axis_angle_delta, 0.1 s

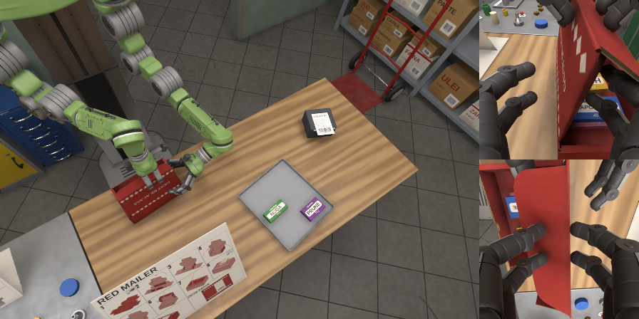R 561 35 1062, 8 0 -100, 99 7 8, 24, tips 18 -21 145, 18 19 146, -18 20 146, -18 -22 145. L 581 81 994, 7 -94 -34, -100 -7 0, 68, tips 18 51 146, 18 -33 146, -18 -33 146, -18 40 146. Base. Camera 1058 38 2009, -38 28 -88, 53 85 4

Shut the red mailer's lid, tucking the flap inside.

right position: 0.1 0.0 -0.2; rotation: 0.54 -0.81 0.24 0.1; gripper: 2.7; thumb: 0.0 -0.1 0.1; index: 0.0 0.2 0.0; middle: 0.0 0.1 0.0; ring: 0.0 -0.1 0.1
left position: 0.0 0.0 0.0; gripper: 6.6; thumb: 0.1 -0.3 0.0; index: 0.0 0.4 -0.1; middle: 0.0 0.4 -0.1; ring: 0.0 -0.7 -0.1
base: 0.0 0.0 0.0
